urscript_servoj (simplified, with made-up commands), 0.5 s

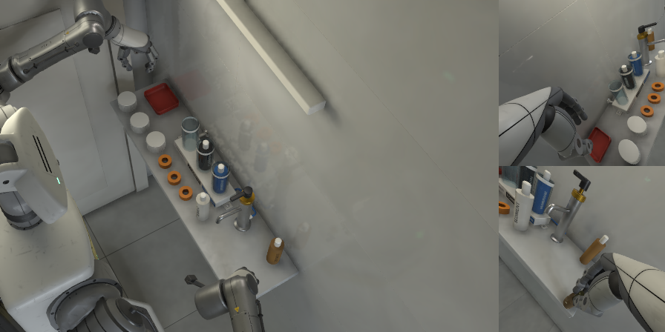R joints 27 55 -60 126 -164 67 -116, 426 -168 60, 0 0 -100, 97 24 0, 3, tips 17 40 134, 26 58 136, 7 60 135, -11 43 68. L joints -4 54 18 122 67 -80 -7, 486 497 251, 0 0 -100, -91 41 0, 36, tips 14 -24 134, 25 -77 136, 7 -76 135, -11 -43 71. Torso joints 876. Base. Camera 81 -546 1600, 33 39 -86, 85 -53 8
right: servoj([0.4720, 0.9665, -1.0530, 2.1975, -2.8608, 1.1642, -2.0211])
right: rq_move(247)
right: set_thumb([0.017, 0.040, 0.134])
right: set_index([0.026, 0.058, 0.136])
right: set_middle([0.007, 0.060, 0.135])
right: set_ring([-0.011, 0.043, 0.068])
left: servoj([-0.0776, 0.9364, 0.3068, 2.1276, 1.1764, -1.4049, -0.1217])
left: rq_move(167)
left: set_thumb([0.014, -0.024, 0.134])
left: set_index([0.025, -0.077, 0.136])
left: set_middle([0.007, -0.076, 0.135])
left: set_ring([-0.011, -0.043, 0.071])
set_torso([0.876])
set_base([0.000, 0.000, 0.0000])

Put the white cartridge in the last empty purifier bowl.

right: servoj([0.5458, 1.0113, -1.0978, 2.1795, -2.7608, 1.0402, -2.1449])
right: rq_move(255)
right: set_thumb([0.017, 0.046, 0.132])
right: set_index([0.025, 0.054, 0.135])
right: set_middle([0.007, 0.057, 0.134])
right: set_ring([-0.011, 0.044, 0.064])
left: rq_move(166)
